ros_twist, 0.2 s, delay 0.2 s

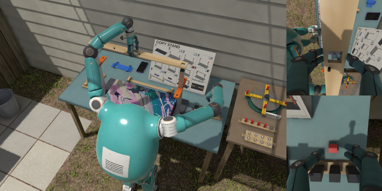R 653 -432 783, 25 2 -97, 7 -100 0, 51, tips 0 -35 146, 12 34 147, -12 34 146. L 477 159 1264, 1 -14 -99, 100 -1 1, 52, tips 0 37 145, 12 -32 146, -12 -32 146. Base. Camera -724 -465 2346, 59 29 -75, 39 -92 -4

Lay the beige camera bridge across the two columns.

right_twist: {linear: {x: 0.000, y: 0.000, z: 0.000}, angular: {x: 0.00, y: 0.00, z: 0.00}}
right_gripper: {position: 0.051}
right_thumb: {thumb_x: 0.000, thumb_y: 0.000, thumb_z: 0.000}
right_index: {index_x: 0.000, index_y: 0.000, index_z: 0.000}
right_middle: {middle_x: 0.000, middle_y: 0.000, middle_z: 0.000}
left_twist: {linear: {x: 0.000, y: 0.000, z: 0.000}, angular: {x: 0.01, y: -0.01, z: -0.04}}
left_gripper: {position: 0.037}
left_thumb: {thumb_x: 0.000, thumb_y: 0.000, thumb_z: 0.000}
left_index: {index_x: 0.000, index_y: 0.000, index_z: 0.000}
left_middle: {middle_x: 0.000, middle_y: 0.000, middle_z: 0.000}
cmd_vel: {linear: {x: 0.000, y: 0.000}, angular: {z: 0.00}}
